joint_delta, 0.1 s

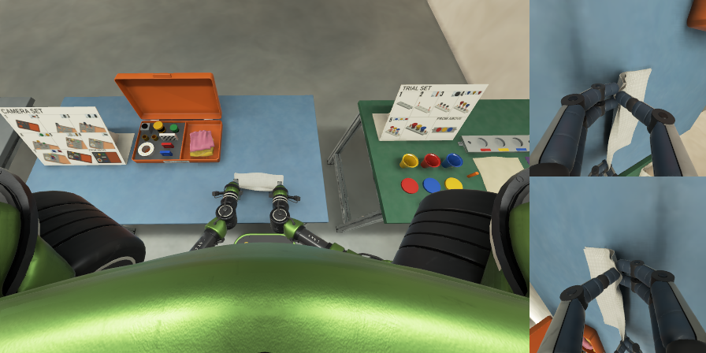R joints -53 -22 94 -74 -53 -84, 367 -66 43, 45 -3 -89, -89 6 -45, 0, tips 0 -5 143, 12 7 145, -12 7 145. L joints -31 -29 98 -79 -26 -89, 380 131 44, 45 -3 -89, 89 -2 45, 0, tips 0 6 143, 12 -7 145, -12 -6 145. Torso joints 823. Base. Head 0 69. Camera 87 0 953, 36 0 -93, 0 -100 0

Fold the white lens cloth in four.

R474498483479480538500t500507497i500494498m500493497 L482494482435486575500t500493496i500507497m500506497 B500500500 E500499
